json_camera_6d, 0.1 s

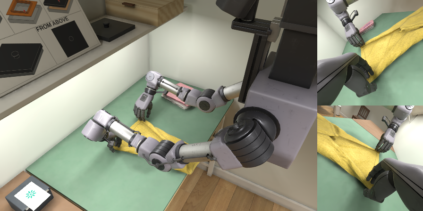R -73 66 1398, -2 80 60, -61 47 -64, 22, tips 15 28 124, 22 65 126, 5 65 125, -12 66 122, -32 66 109. L -209 203 1220, 0 79 62, -43 56 -71, 22, tips 15 -28 124, 22 -65 125, 5 -65 125, -12 -65 121, -32 -67 109. Base. Camera 938, 1 -79 -61
{"right": {"position": [-0.073, 0.066, 1.398], "rotation": [0.795, 0.377, -0.475, -0.606, 0.469, -0.643], "gripper": 0.022, "thumb": [0.015, 0.028, 0.124], "index": [0.022, 0.065, 0.126], "middle": [0.005, 0.065, 0.125], "ring": [-0.012, 0.066, 0.122], "little": [-0.032, 0.066, 0.109]}, "left": {"position": [-0.209, 0.203, 1.220], "rotation": [0.903, 0.267, -0.336, -0.429, 0.559, -0.710], "gripper": 0.022, "thumb": [0.015, -0.028, 0.124], "index": [0.022, -0.065, 0.125], "middle": [0.005, -0.065, 0.125], "ring": [-0.012, -0.065, 0.121], "little": [-0.032, -0.067, 0.109]}, "base": [0.000, 0.000, 0.000]}

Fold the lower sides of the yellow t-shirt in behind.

{"right": {"position": [-0.073, 0.066, 1.398], "rotation": [0.795, 0.377, -0.475, -0.606, 0.469, -0.643], "gripper": 0.025, "thumb": [0.015, 0.025, 0.124], "index": [0.022, 0.068, 0.126], "middle": [0.005, 0.068, 0.125], "ring": [-0.012, 0.069, 0.122], "little": [-0.033, 0.069, 0.109]}, "left": {"position": [-0.209, 0.203, 1.220], "rotation": [0.903, 0.267, -0.336, -0.429, 0.559, -0.709], "gripper": 0.026, "thumb": [0.015, -0.025, 0.124], "index": [0.022, -0.068, 0.125], "middle": [0.005, -0.068, 0.125], "ring": [-0.012, -0.069, 0.121], "little": [-0.033, -0.070, 0.109]}, "base": [0.000, 0.000, 0.000]}
